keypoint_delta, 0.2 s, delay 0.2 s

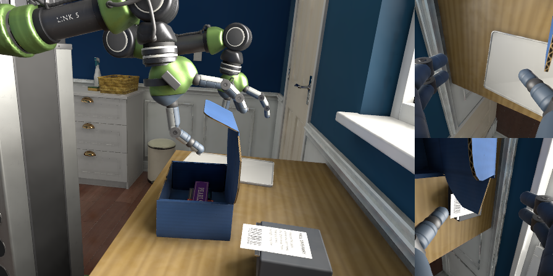R 27 125 539, 74 67 5, 67 -74 10, 90, tips 0 -55 146, 12 53 147, -12 53 147. L 135 180 879, 51 86 -6, -84 51 18, 89, tips 0 54 145, 12 -53 147, -12 -53 147. Base. Camera 378, 2 27 96, 100 -6 0

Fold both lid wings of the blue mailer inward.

R587519434450516493478549507t500500499i500500500m500500500 L500500499495502502503497500t500500500i500500500m500500500 B500500500
